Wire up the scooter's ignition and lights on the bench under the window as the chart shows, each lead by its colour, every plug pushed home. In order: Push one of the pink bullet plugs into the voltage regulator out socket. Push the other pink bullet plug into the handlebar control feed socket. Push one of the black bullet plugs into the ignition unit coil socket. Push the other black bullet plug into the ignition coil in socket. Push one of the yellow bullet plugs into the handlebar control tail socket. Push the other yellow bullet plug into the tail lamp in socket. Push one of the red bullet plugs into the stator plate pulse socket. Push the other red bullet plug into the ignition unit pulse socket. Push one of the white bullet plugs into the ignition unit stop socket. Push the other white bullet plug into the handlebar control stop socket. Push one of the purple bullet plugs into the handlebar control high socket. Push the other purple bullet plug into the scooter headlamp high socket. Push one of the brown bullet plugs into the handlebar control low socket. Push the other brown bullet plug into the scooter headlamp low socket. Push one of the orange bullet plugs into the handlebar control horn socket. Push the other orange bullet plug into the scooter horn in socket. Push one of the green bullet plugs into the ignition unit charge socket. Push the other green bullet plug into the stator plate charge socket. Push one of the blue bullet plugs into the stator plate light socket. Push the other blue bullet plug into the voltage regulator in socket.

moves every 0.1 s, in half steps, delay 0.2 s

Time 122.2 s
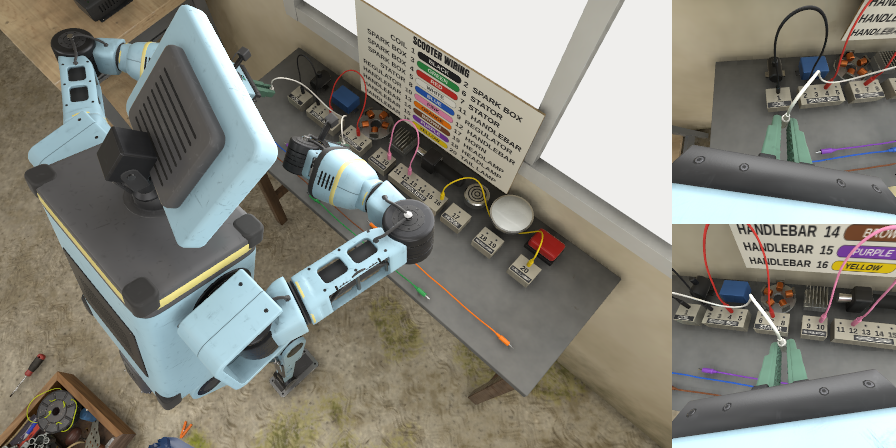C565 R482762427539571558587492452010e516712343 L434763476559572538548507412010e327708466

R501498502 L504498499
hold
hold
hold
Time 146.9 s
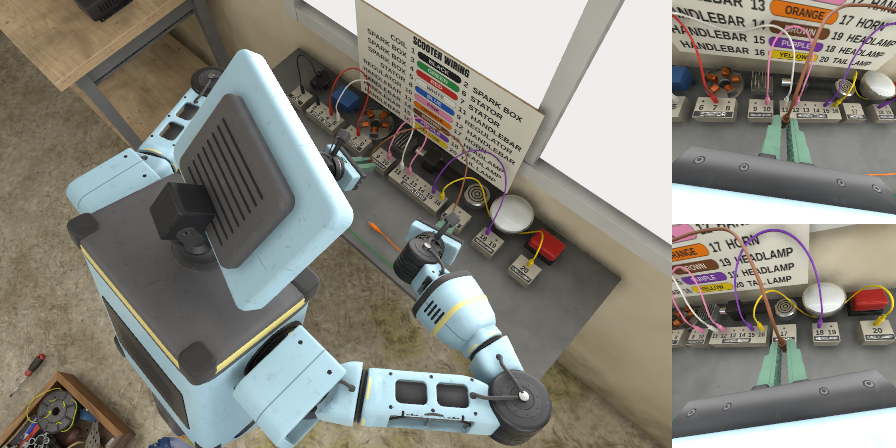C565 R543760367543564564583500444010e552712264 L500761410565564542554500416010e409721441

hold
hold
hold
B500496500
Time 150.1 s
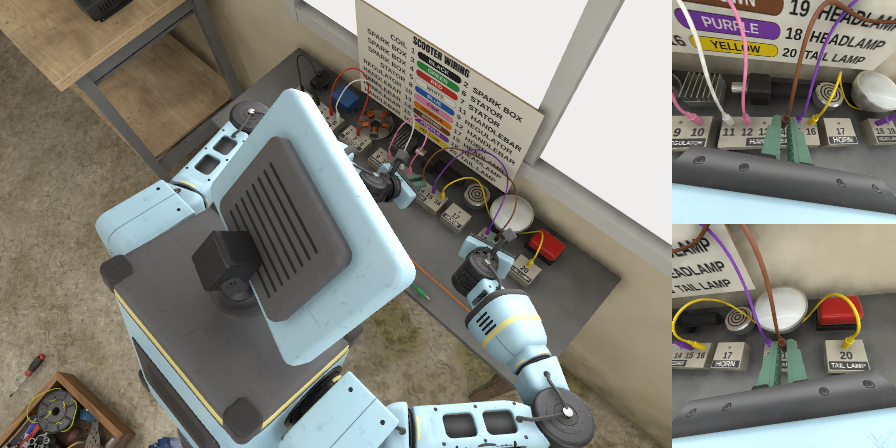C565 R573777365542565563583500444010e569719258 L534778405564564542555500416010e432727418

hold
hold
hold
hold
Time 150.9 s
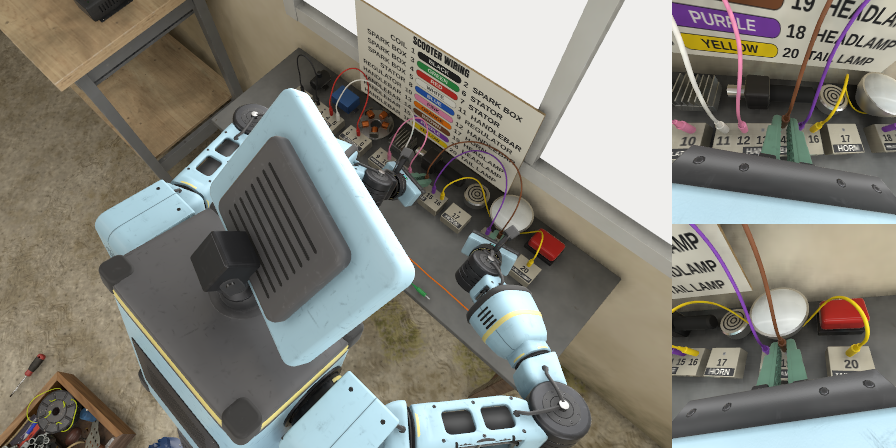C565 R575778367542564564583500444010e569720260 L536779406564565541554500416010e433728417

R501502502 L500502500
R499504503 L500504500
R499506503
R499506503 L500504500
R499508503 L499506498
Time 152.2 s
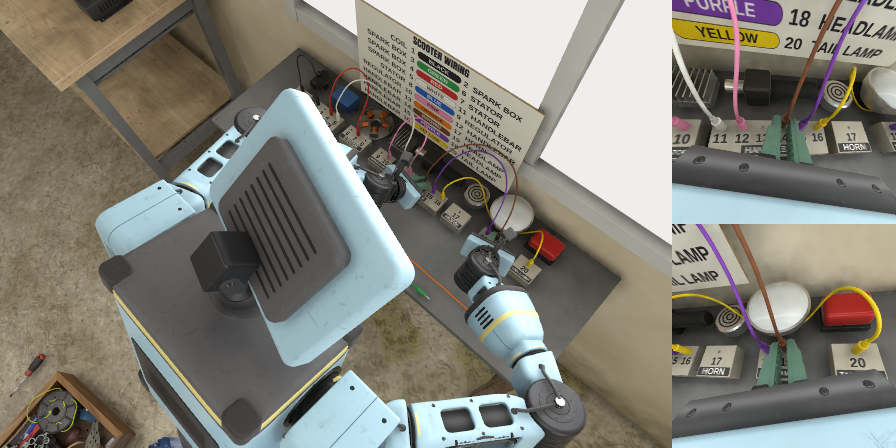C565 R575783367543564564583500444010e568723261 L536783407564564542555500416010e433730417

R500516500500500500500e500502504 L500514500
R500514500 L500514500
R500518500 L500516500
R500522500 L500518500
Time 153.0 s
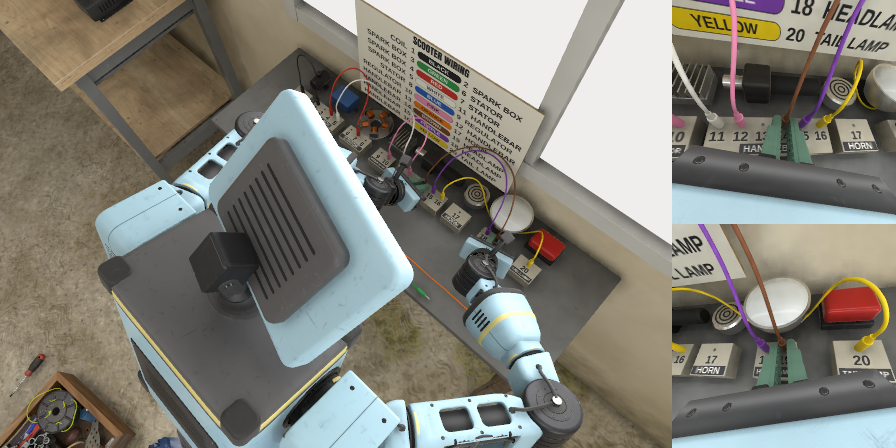C565 R575785367544563565583500444010e568725261 L536786406565563542555500416010e433732416

R500508500498500501500 L500508500499500503500
R500502500500500500514 L500502500500500500514
R500500500500500500508 L498500501500500500508
hold
hold
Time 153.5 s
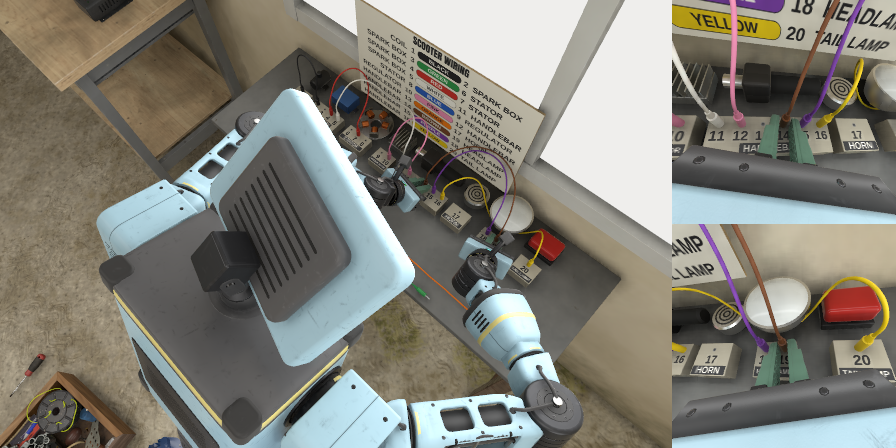C565 R575786367544562565583500444018e568725261 L536786407565563543555500416021e432733416

hold
R499500498 L499498498
R496496495 L496496495
R489484483 L483484489e491488510
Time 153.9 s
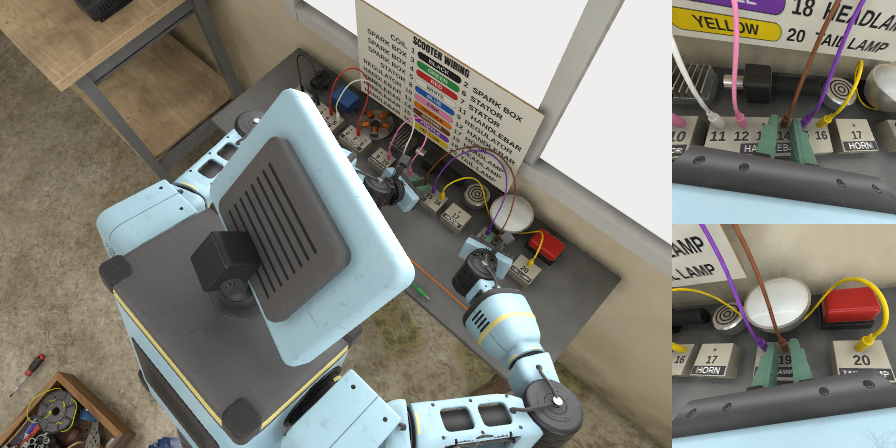C565 R575785367544562565583500444018e568725261 L535785406565563543555500416018e432732416

R480470469 L469472480e484482515
R469454452 L451456468e474480516
R460442441498500501526 L441444459501500502526e470476518
R460444436494496500500 L438444457500504506500e475470518
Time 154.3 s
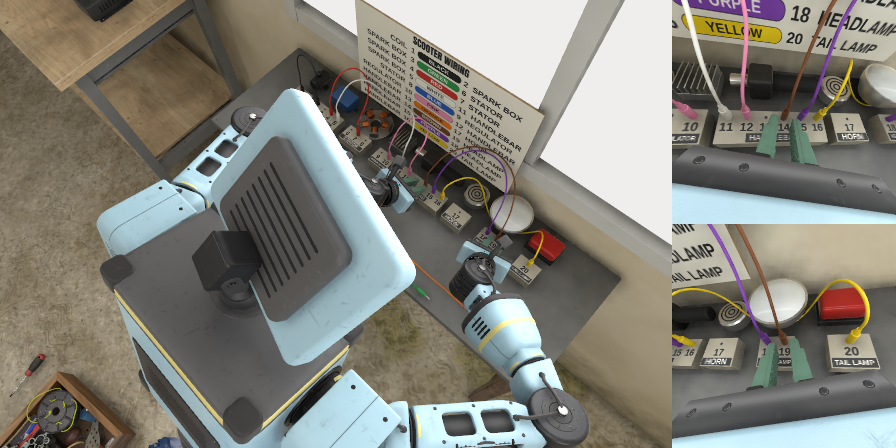C565 R572780362544562565583500444018e568723258 L531781403565563542555500416018e430730418

R466454434487492499500 L443454458501508514500e482466515
R480476437471484498500 L456476464503518529500e499460509
R495496444456474498500 L469496471502526544500
R505514447445468498500 L478514476502532555500
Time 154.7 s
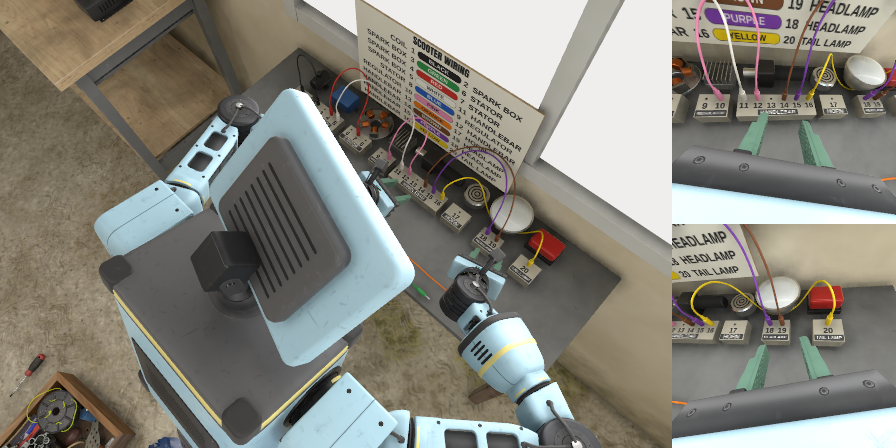C565 R563769347541569560586493450044e569713244 L517769394561569539548507413044e425722422

R509518447441464497500 L482518477504536561500
R511520444438464496500 L481520479504538561500
R511518444438464496500 L481516479504538561500
R511518446438464496500e503468535 L480516482504536561500
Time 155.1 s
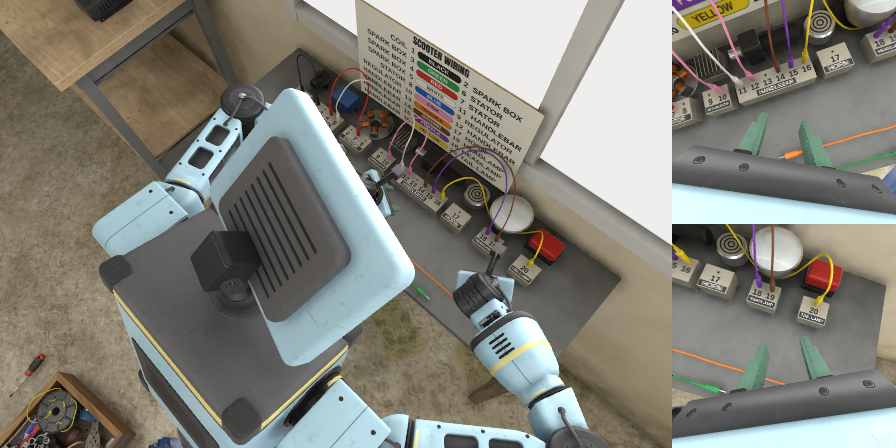C565 R565772335530588536595475480044e569705244 L512773389536589529517525405044e433713420

R513516446438464496500e502470544 L480516482506536560500
R514514443438464496500 L480514482506536560500
R514512443438464496500 L480512482504536561500
R515510445438466496500 L479510485504536561500e563492452
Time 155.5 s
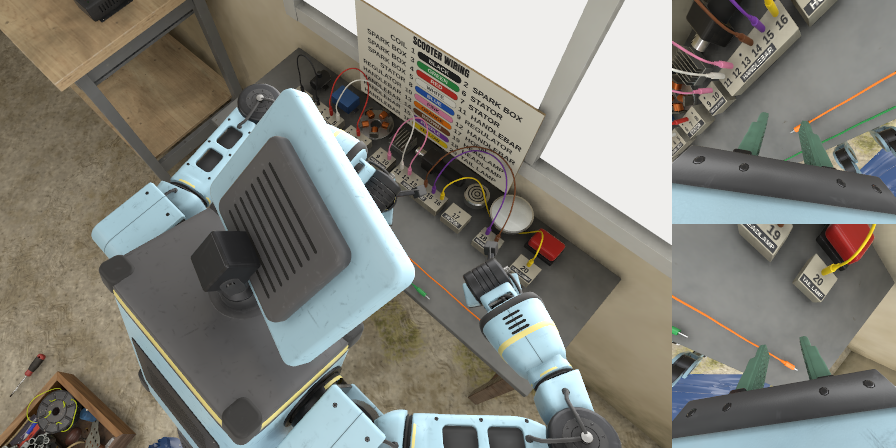C565 R567776323528596502594472519044e570699251 L508777385502596529478529407044e445709414

R516514447438466496500 L479514485505538558500e563498446
R514522454442466495500 L482522488505536556500e559508443
R513532461447468495500 L486532492505532552500e560506438
R509542473455474496500 L490542497504526543500e548516443
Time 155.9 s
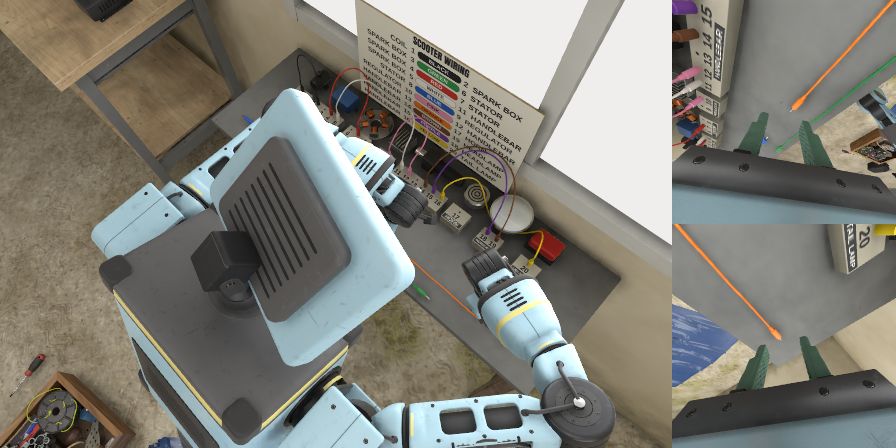C565 R571779312535588468584486552044e570698262 L504780382470588537443515419044e458709402

R506544487469480497500 L496542500503520531500e536526454
R501532497482488498500 L496534501503512518500
R499518498491496499500 L498518501501506508500
R500504500497498499500 L500504500
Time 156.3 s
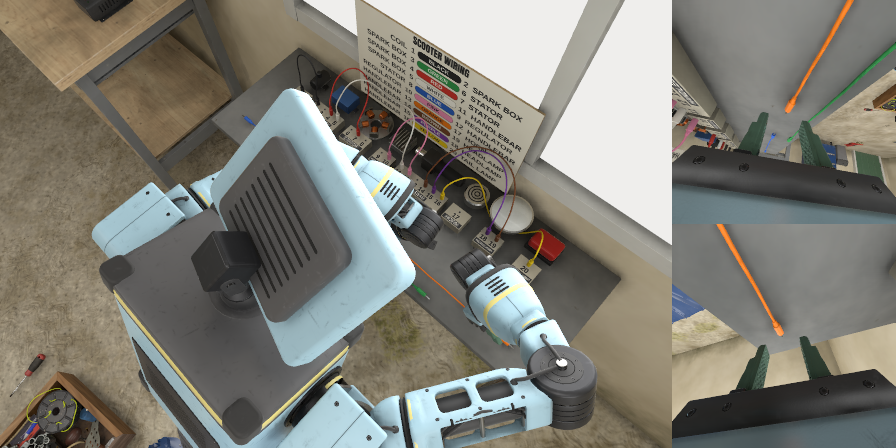C565 R572788308542577453575499566044e568703273 L502789381455577545430501429044e466713393

L500502500
hold
hold
R503508492500496500474 L492506501500504500474
R505514485500492500500 L484514502500506500500
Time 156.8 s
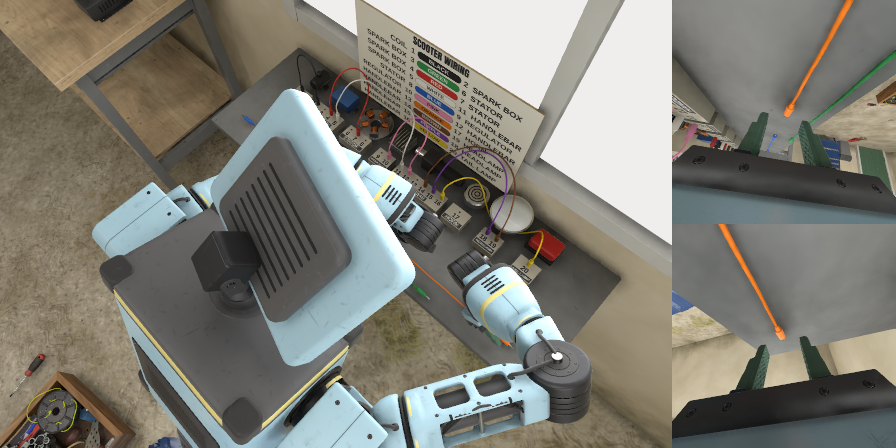C565 R572788308543577452574500567044e568703273 L502790381455577545429500430044e467714392

R504516488 L486518503
R502516495 L494516502500502500500
R502516499 L501516502
R500516500 L500516500
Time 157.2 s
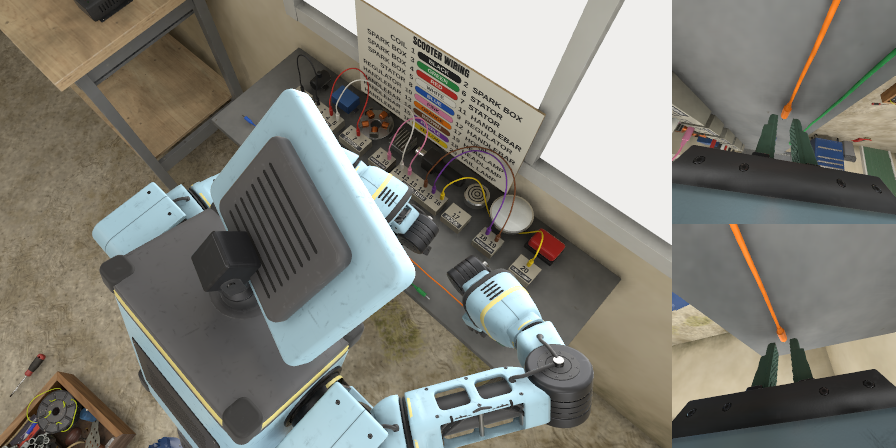C565 R573791306545577454572500570018e569705272 L500792382456577547427500432018e465715393

R500516500 L500516500
R500512500e499514498 L500512500
R500506500e501516491 L500508500
R500504500500500500482e501514491 L500508500500500500482
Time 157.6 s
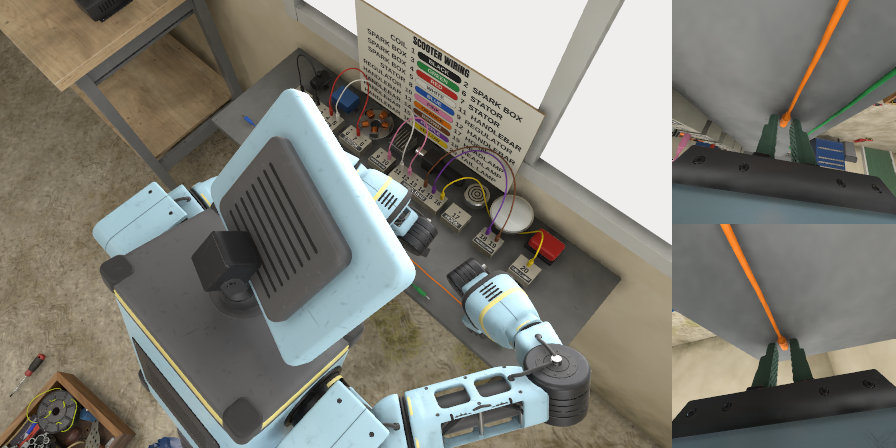C565 R573794306545577454572500569018e568707272 L500795382456577547427500432017e466717393

Re500510496
hold
hold
hold
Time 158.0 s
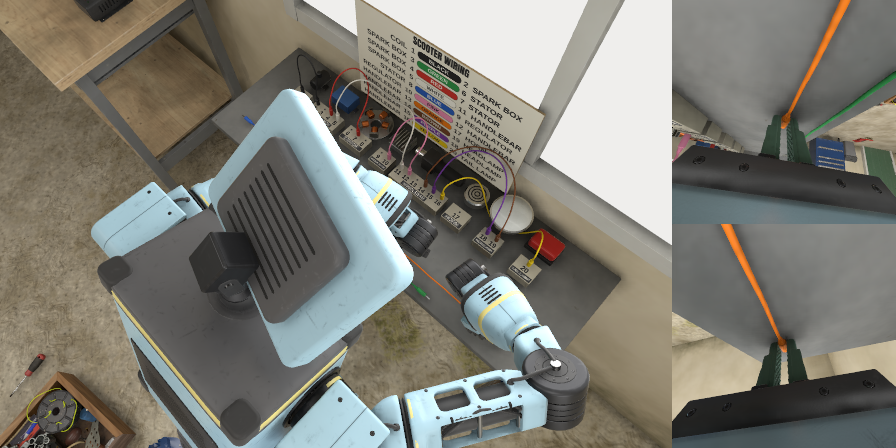C565 R573794305545576454572500569010e569709271 L500795382456576547427500432010e466717392

R501502504503500501500 L503504501499498498500
R500494504507502502500 L504498499498496494500
R495474510518510502500 L509478495497490482500
R488452518529518502500 L515454488497482471500
R479440530538524504500 L517440489496474461500
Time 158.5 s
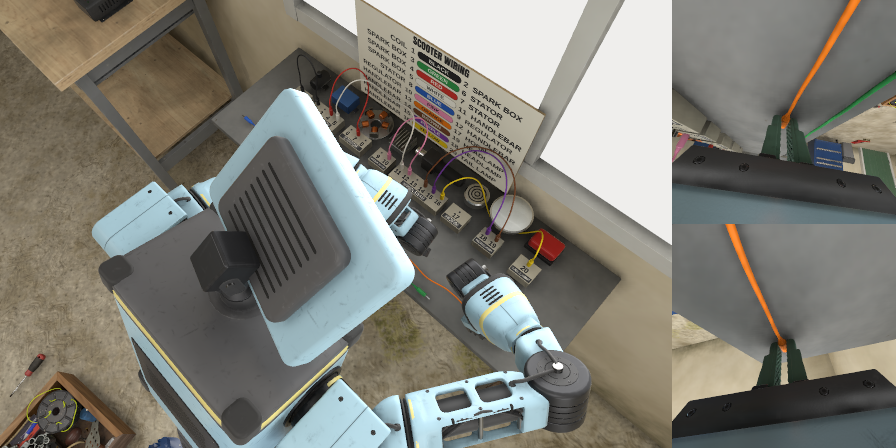C565 R572793306544578456573498568010e569709270 L500795381457578546428502430010e466717393

R472442543547530505500 L519440493495470453500
R466452562553534505500 L519452505494466446500
R459466578556536506500e501490487 L517466517494464445500e443470557
R457472589558536505500 L518472525493462443500
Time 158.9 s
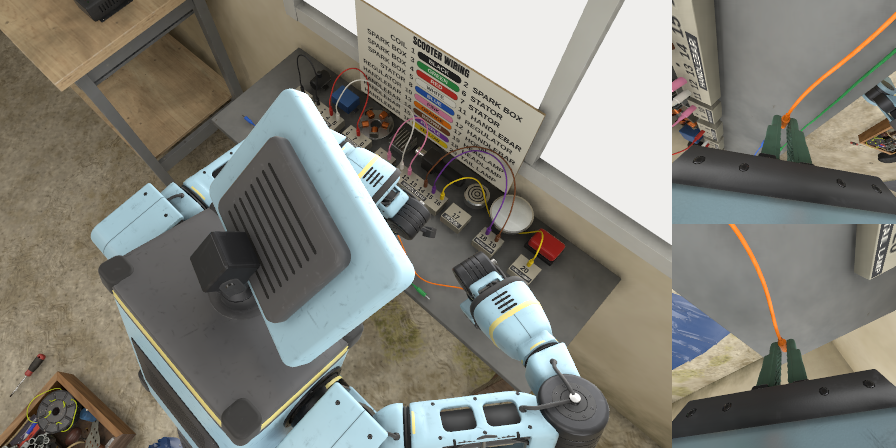C565 R566780316534592478587479545010e570703259 L505781380480591535451521416010e456707405

R457472594558536505500 L517472528492462441500
R459472593560538507500 L518472530494462440500
R459472593560538507500 L518472530495462442500
R459472593560536507500e497516520 L518470530494462440500
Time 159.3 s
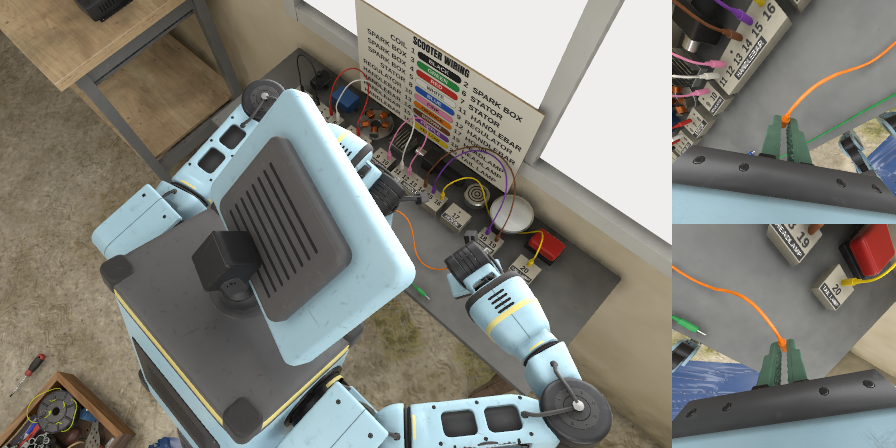C565 R558774335528595511595471508010e570704260 L509775386512595528489530405010e442704416

R459470593560536505500e496520529 L517470532494462440500
R459468593560538505500e495528536 L517468532494462440500
R462470590560538505500e493536543 L515470533495462442500
R468474588558534505500 L517474534495464444500
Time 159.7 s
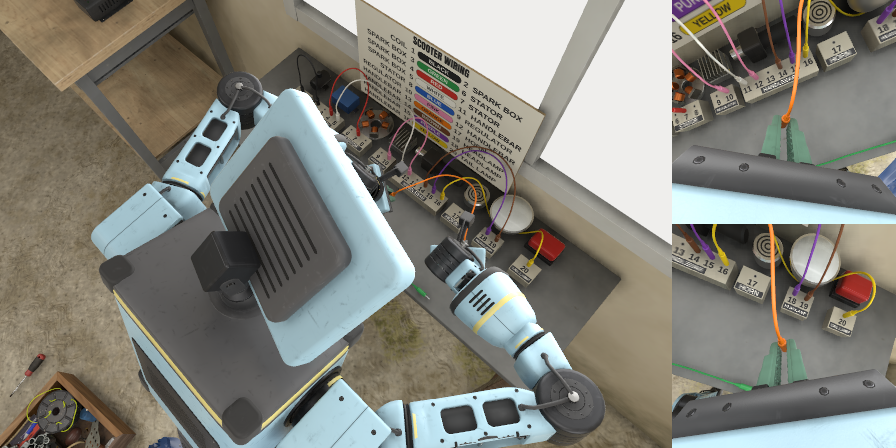C565 R549767355532584543593480470010e569708266 L512768393544584532528521406010e429706423

R476484582551530504500 L521484537496470450500
R498506572535522501500 L530504540497478465500
R518532562520512501500 L540530542499486481500
R534550555509506501500e487530527 L548548541499494492500
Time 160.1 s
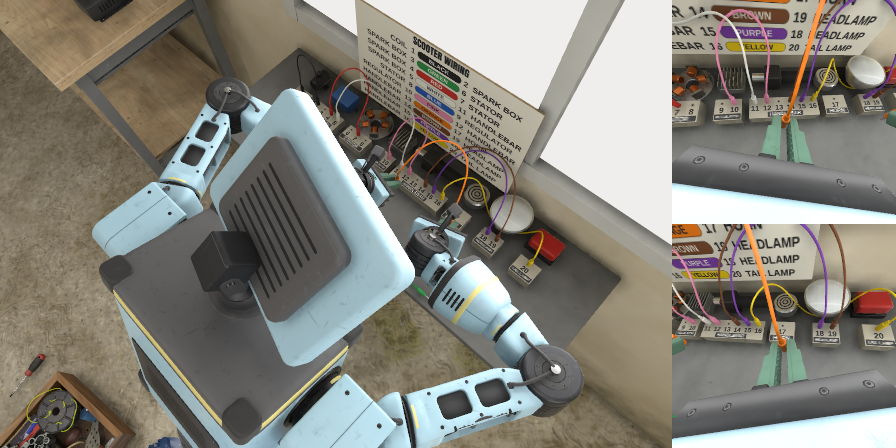C565 R544763371541568561585497447010e567715275 L516764399562568540551504414010e422713424

R541558551e486524525 L550554541e522524489
R538554543e487522522 L544552536e524520489
R533546535499498498500e488520518 L536544531e522518489
R523530521e494512511 L522528519
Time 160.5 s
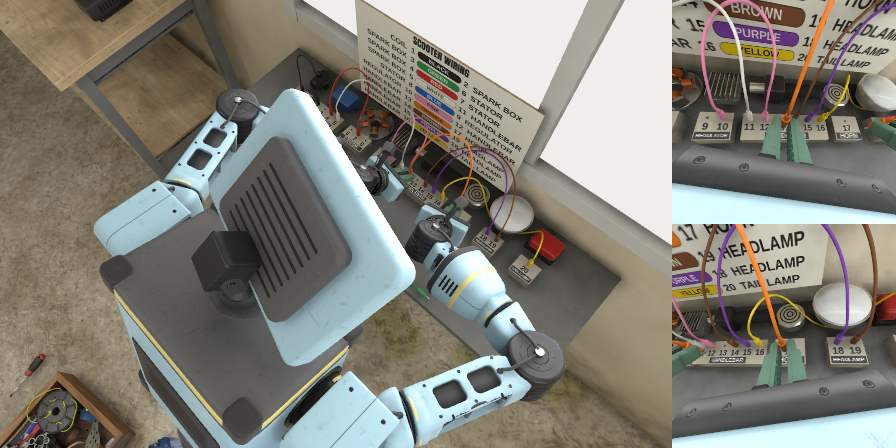C565 R551773383543564563583501444010e564723282 L527774408564564542555500417010e425720423

R510516509 L512512508502502499500
hold
hold
hold
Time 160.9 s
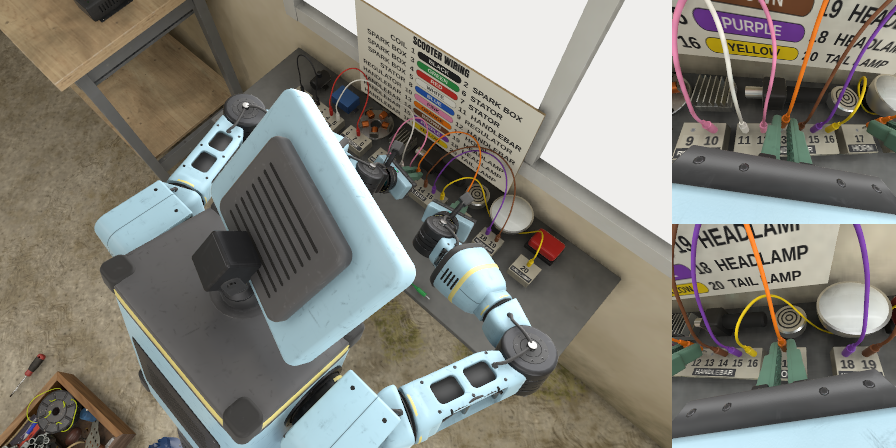C565 R555779388543564564583500444010e562725284 L531779412564564542555500416010e428723421

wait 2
R500502500 L500502500
R501506502 L499506498
R501510502 L499510498
R503512501 L500510500
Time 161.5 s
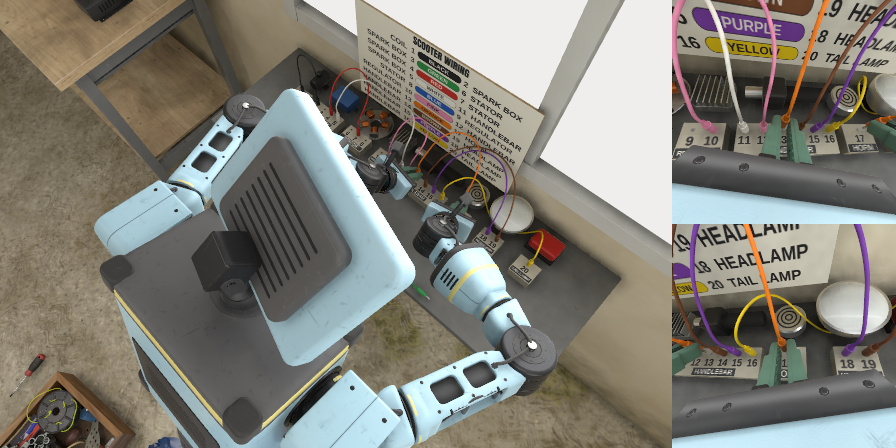C565 R555779388543564564583500444010e562726284 L531779412564564542555500416010e428723421

R500512500 L500510500
R498512501 L500512500
R498512501 L500512500
R500512500 L500510500
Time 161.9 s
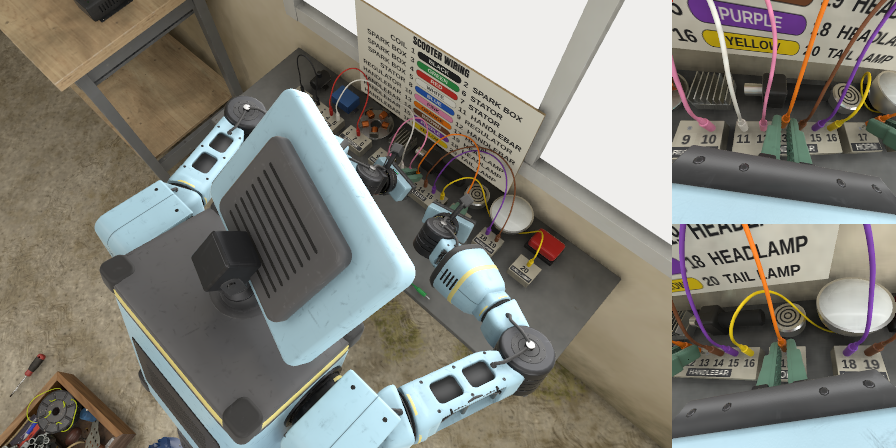C565 R555781388543564564583500444010e562727285 L531782411564564542555500416010e428725420

R499514498 L499512498
R500518500 L499516498
R500516500 L499516498
R500514500 L497514499
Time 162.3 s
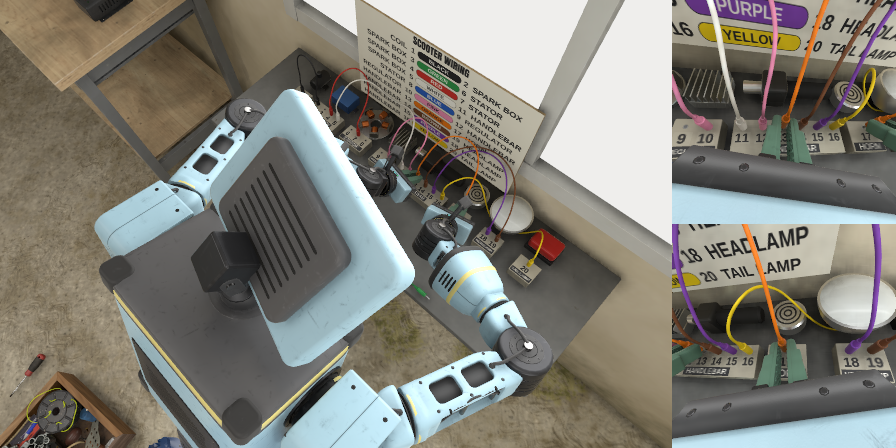C565 R555783388543564564583500444010e561729285 L531784411565564542555500416010e428726420

R500518500 L498518501
R500522500 L498520501
R500522500 L500520500
R500516500 L499516498
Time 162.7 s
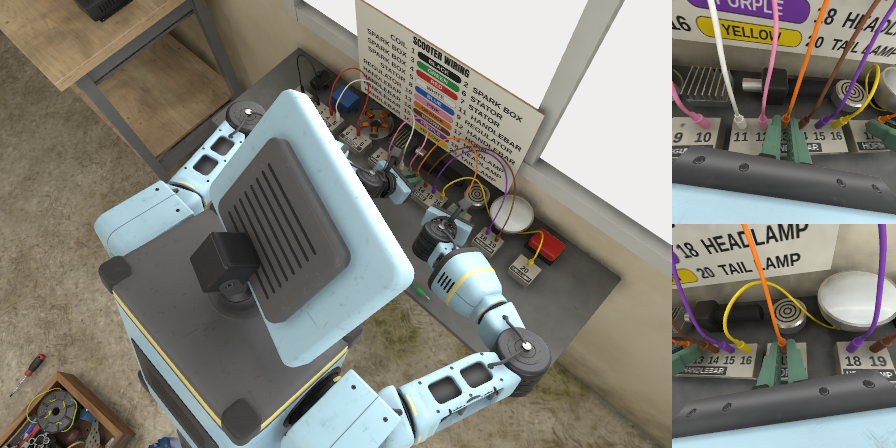C565 R555784388543563564583500444010e561730284 L531785411565563542555500416010e428727420

R501502502498500501500 L500500500498500501500
hold
L500500500499500503500
hold
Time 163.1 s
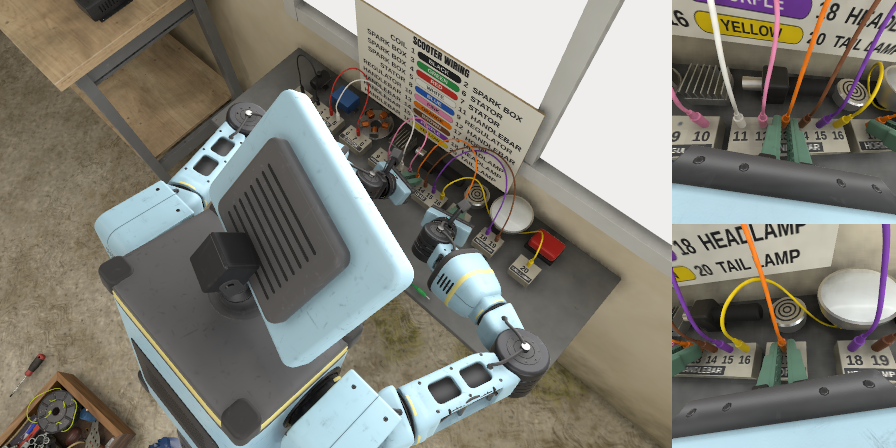C565 R555785388544563564583500444010e561730284 L531786411565563542555500416010e428728420

hold
hold
R500502500498500501514 L497502499499500503514
R500502500499500503508 L497502499499500503508
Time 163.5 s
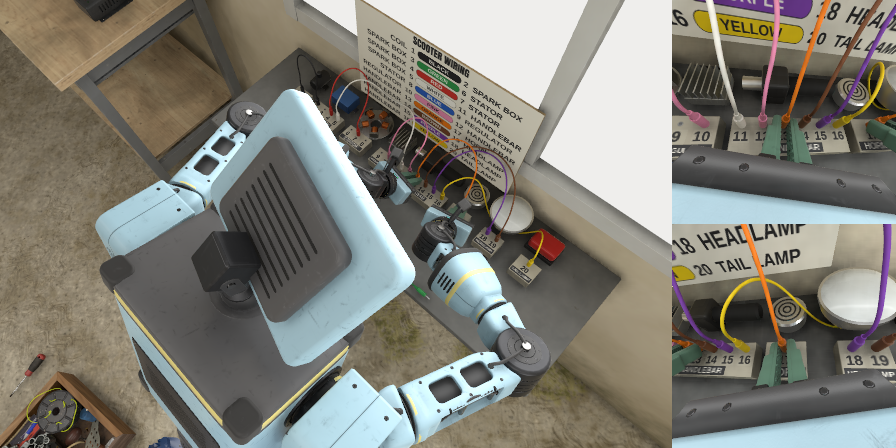C565 R555785388543563564583500444010e561730284 L531786411565564542555500416010e428728420

L500500500500500500500
hold
hold
L500500500
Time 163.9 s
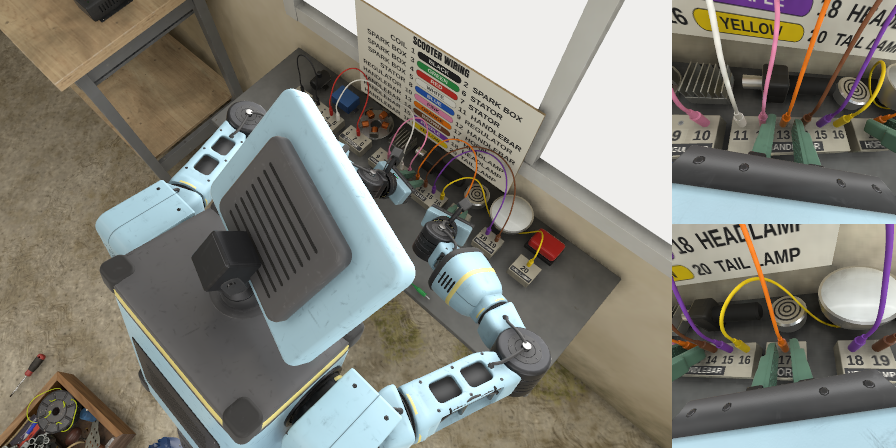C565 R555785388543564564583500444018e561730284 L531786411564564542555500416023e428727420

hold
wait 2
R499498498 L497498499
R494490490 L489490494
R485478478 L477478485
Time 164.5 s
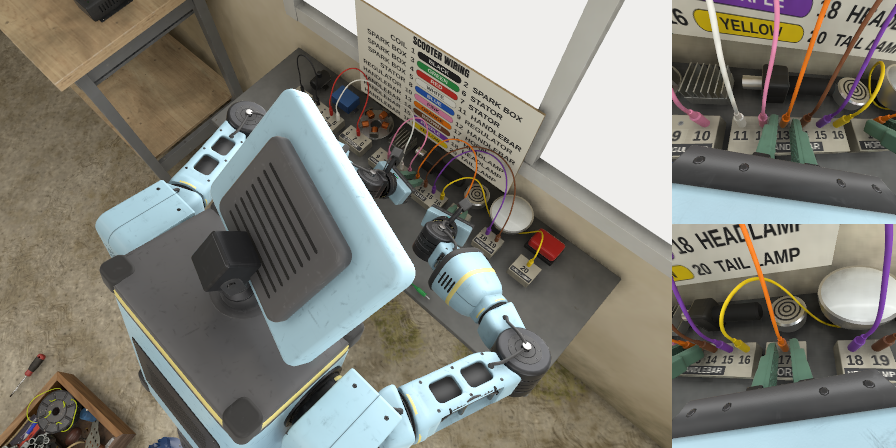C565 R555785388543564564583500444018e561730284 L531786411564564542555500416018e428727420

R475464463 L462464474
R465448447e517476472 L449450464e470474516
R459442439497498499526e519468471 L439442459500502504526e466466517
R456444438491494499500e516464475 L431444460499504509500e466462517
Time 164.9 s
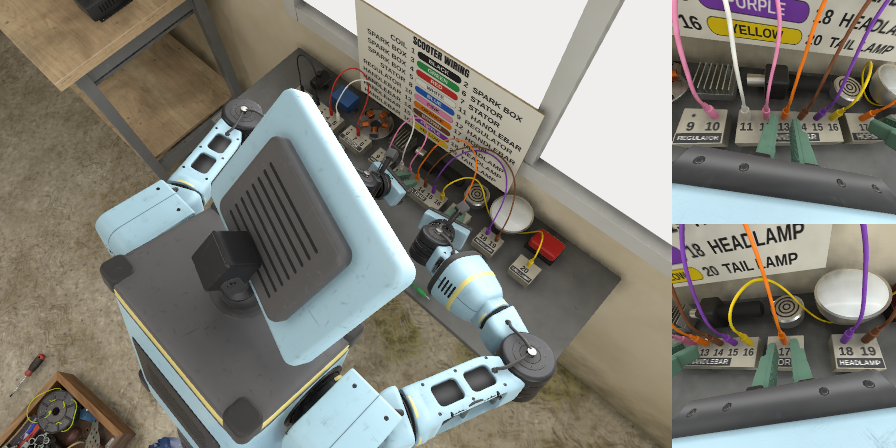C565 R552781383543564564583500444018e563729281 L526781408564564542555500416018e425726421

R460460441480488499500e513462484 L430462469501512519500e467458515
R465482449464478497500 L431486482503522535500
R470504456451470495500 L431506493504530550500
R474516461442466495500 L432514501505534556500
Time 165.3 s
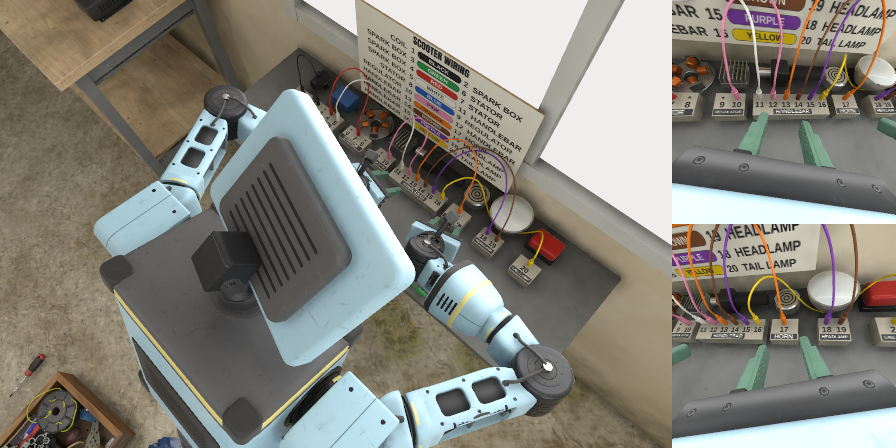C565 R542769370540568561585496448044e566721275 L512770400562568539551504414044e417718425

R474520461440464493500 L431520503504536561500
R475520458438462494500 L429520504503538563500
R477518457438462496500 L429518504505538562500e510458498
R477516457438462496500 L429516506504538561500
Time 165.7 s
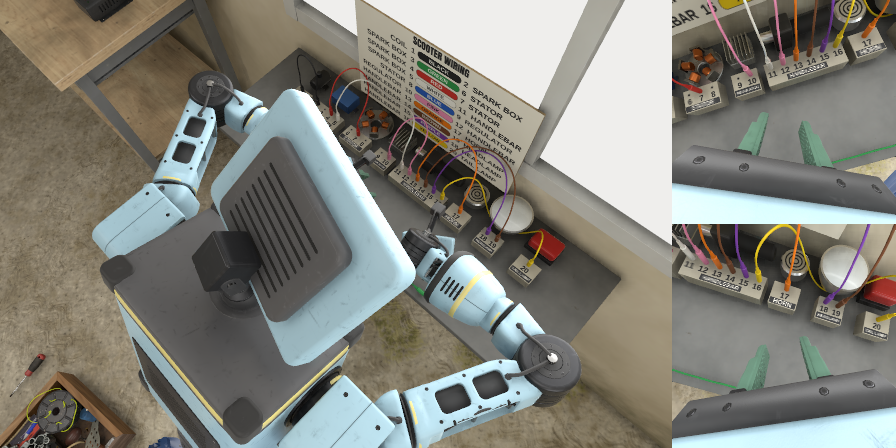C565 R536772359531588535595475480044e566710281 L495773400536588530518525405044e413706427

R477514457440462495500 L428516507504538561500
R480514459440464495500e473482558 L426516509505536562500
R480512459440464493500 L428512509505536562500
R481510458440464493500 L431512510504536561500
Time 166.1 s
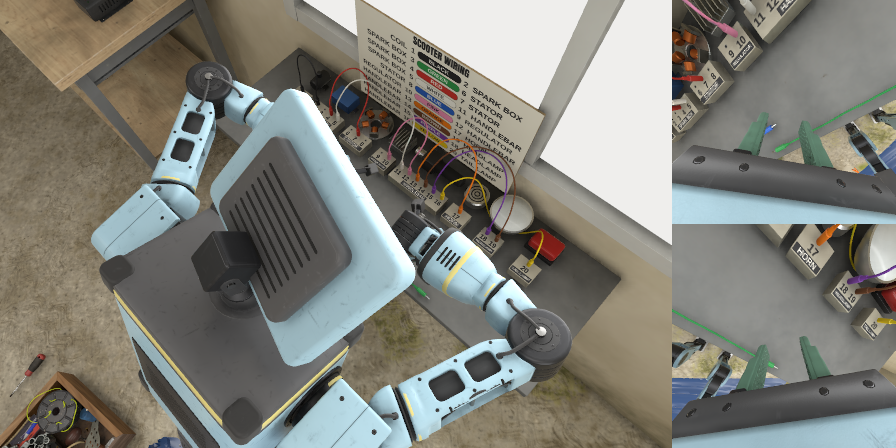C565 R531776350529596501594472520044e562706292 L479777402502596529479529407044e417700426

R482516460442464495500 L435516510505536558500
R487526466445466496500e457504562 L444526511505534556500
R490536474451468495500e453500561 L458536508504530550500e556516483
R497544486462476496500e458516551 L476544505504524539500
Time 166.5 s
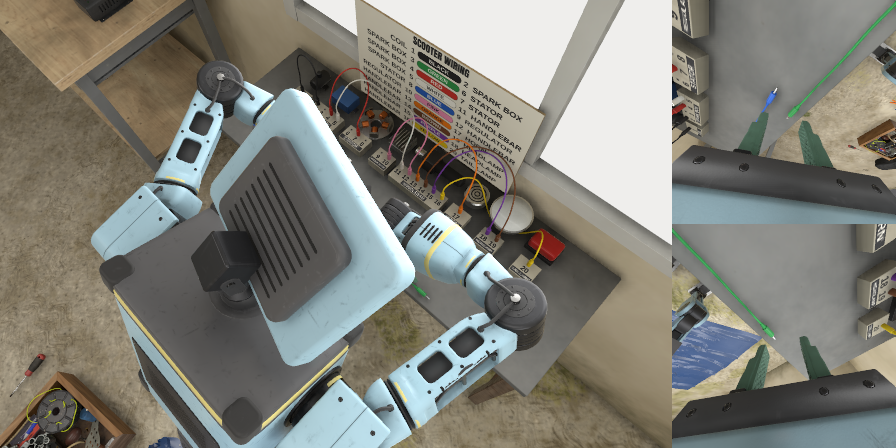C565 R527779341537588469582485555044e554706305 L465780404470588537444516418044e425701424

R501542491473484496500e468526534 L489540504505518528500
R500528496484490498500 L496528501502510516500
R500510500 L500512500
R500504500
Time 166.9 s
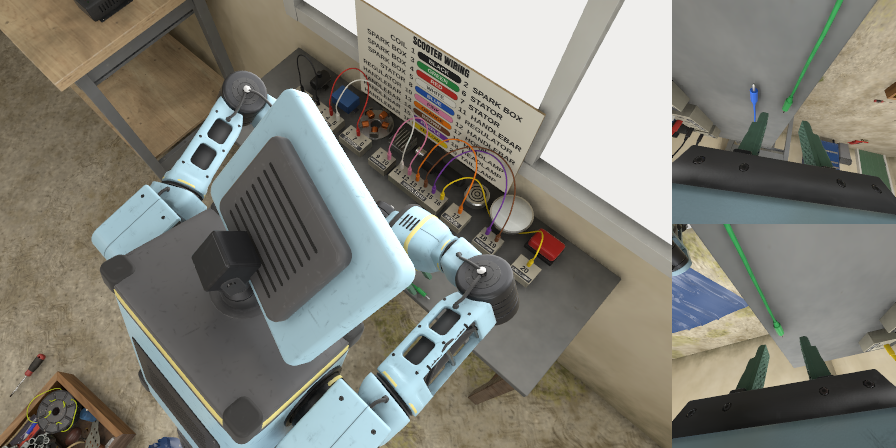C565 R527787338545577454573499569044e547709313 L460788405456577545430502429044e433705421

L500500500500500500500
hold
hold
R504506494500500500474 L495506504500502500474
R508512486501500502500 L490512508499504498500
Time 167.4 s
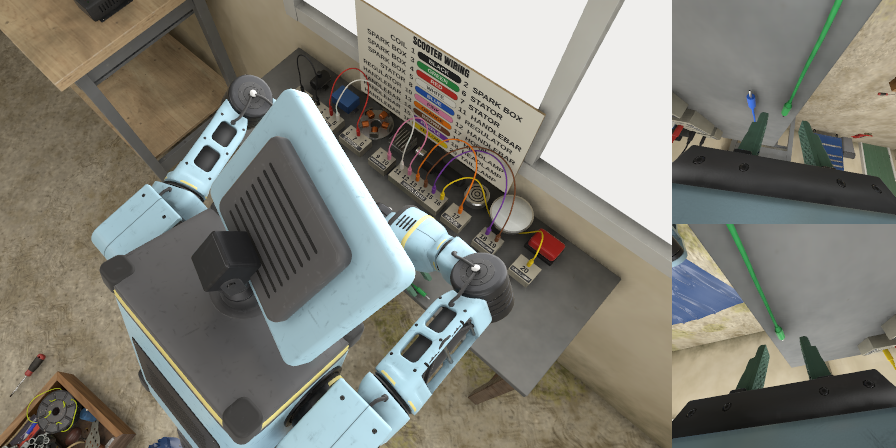C565 R527788338546576453571500570044e546710314 L460790405454576546429500430044e434706420

R506516489 L491518505
R501516497 L497518503
R500518500 L500518500
R500516500 L500516500
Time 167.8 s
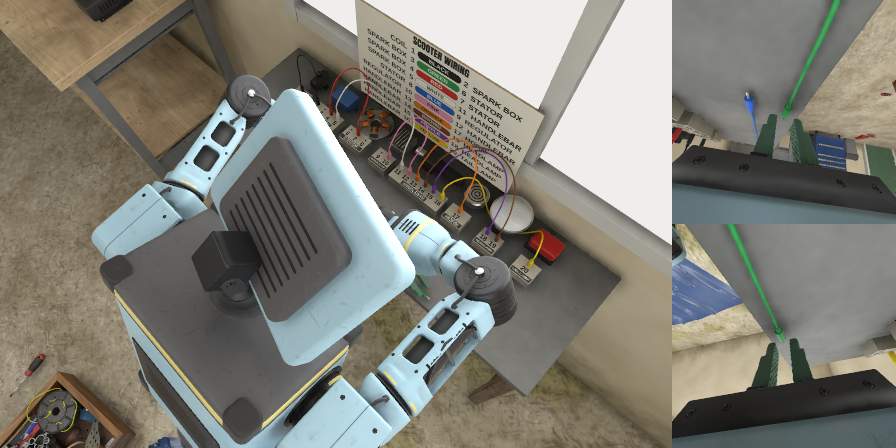C565 R528791336545576454571500570018e548712312 L459792406456576547428500431018e433707421

R500514500 L500514500
R500512500 L500512500
R500508500
R500506500500500500482 L500508500498500501482
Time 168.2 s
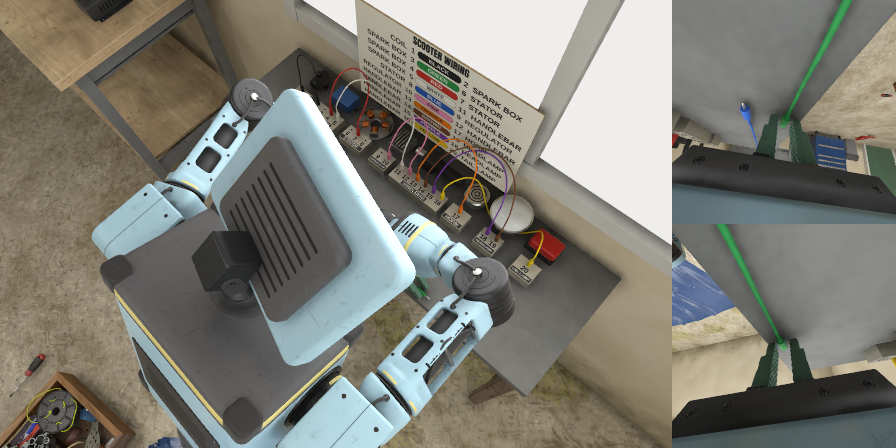C565 R528794336545576454571500570018e547713312 L459795406456576547428500431018e434709420

hold
hold
hold
hold
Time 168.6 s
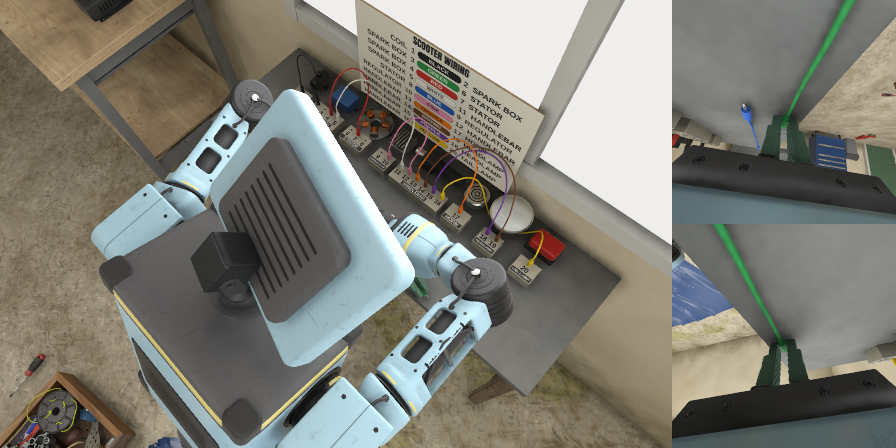C565 R528794337546576454571500570010e547714313 L459795406455576547428501431009e434709420

R500502500503502501500 L499506498497498499500
R497494503507504502500 L501498497498496494500
R493474509518510502500 L507476491497490482500
R488450518529518504500 L516452485497482469500
R486438525541526506500 L527440481495474459500
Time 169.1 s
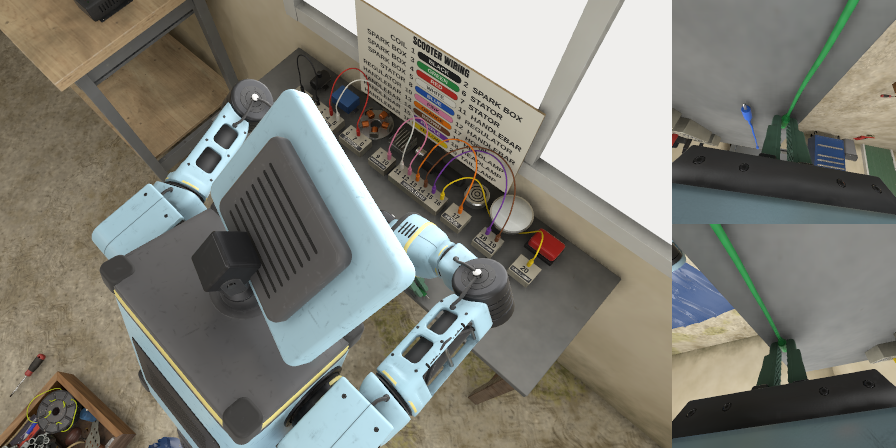C565 R527793337544578455573498568010e549712311 L460795406457578546429502430009e432708421

R489440532549532505500e532454460 L538442481494468451500
R493452543553536505500e531462458 L551452487494464445500
R499464554559538507500 L560464489495462442500
R503472557560538507500 L565472492494460440500
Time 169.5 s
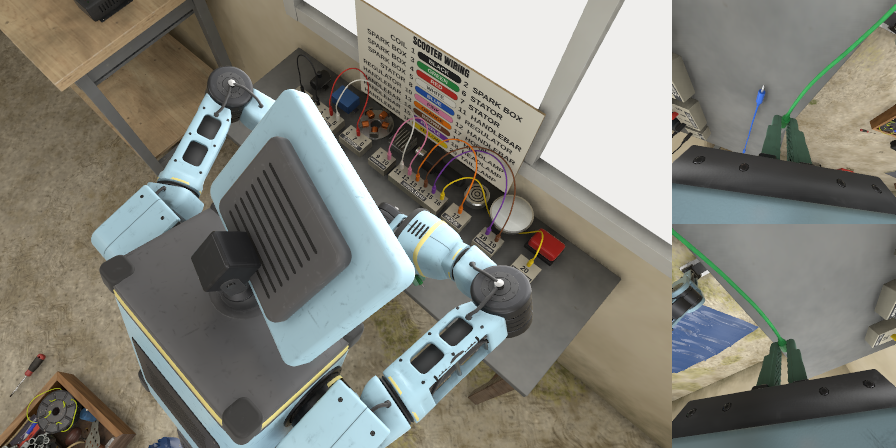C565 R525781343535590475585481549010e555703303 L466782402476590536448519416009e421701425

R505472558560538507500 L570472492495460438500
R505472558560538507500 L570472492495462438500e469506508
R505472558560540507500 L571470494493462438500e478508504
R507470557562540506500 L571468496493462438500
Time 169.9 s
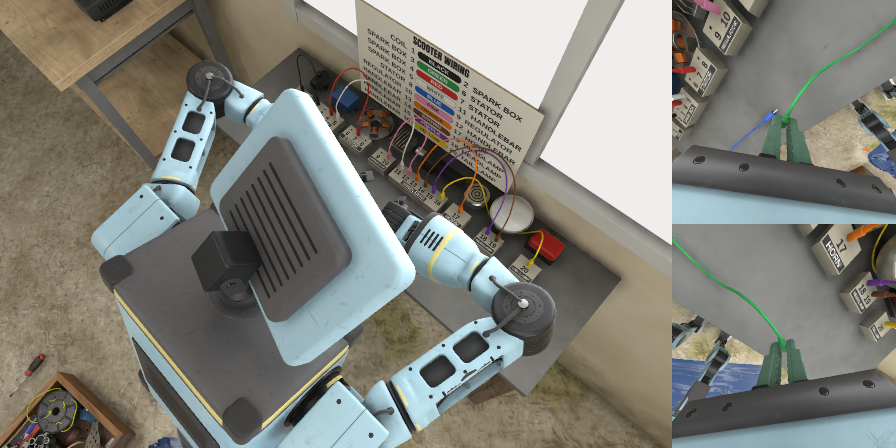C565 R525774355528596508595471511010e561702294 L480775400509595529487530405009e413702427

R510466558562538506500 L568466497496462439500
R509468557560538505500 L565468496496462439500
R510468554560538505500e499526498 L565466496496462439500
R507470547553534505500 L558470499496466446500
